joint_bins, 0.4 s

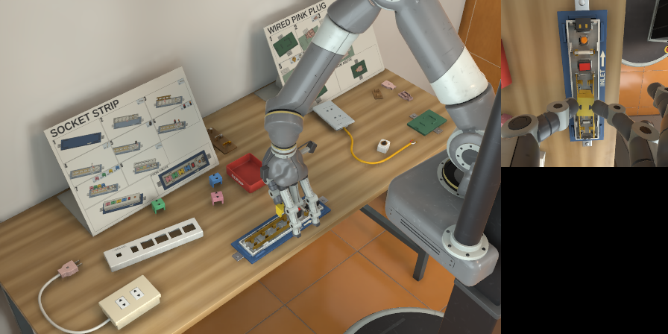R joints -21 32 19 125 -29 31 -131, 390 263 90, -2 0 -100, -100 0 2, 17, tips 0 -20 175, 30 94 176, 0 20 177, -30 95 176. Torso joints 811. Base. Camera -527 1008 1318, 60 -42 -68, -58 -82 0

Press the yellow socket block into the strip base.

117 142 125 120 119 122 132 4 128 128 128 128 128 128 128 128 128 128 128 128 128 128 128 128
